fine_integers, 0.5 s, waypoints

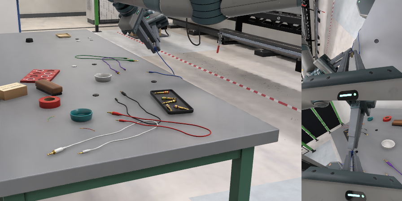R 696 -62 102, -27 82 -51, 90 3 -43, 7. L 706 -35 126, -33 -58 -74, 17 73 -66, 20. Base. Camera 447 1376 387, 17 -93 -32, -98 -18 1
69562,-6184,10243,-16561,-13479,-4288,742,70591,-3546,12609,-4065,-26793,9767,1985,0,0,0

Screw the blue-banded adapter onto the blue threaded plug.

69570,-6388,10154,-17048,-13231,-3991,23,71654,-1088,14885,-3775,-26833,9716,1985,0,0,0
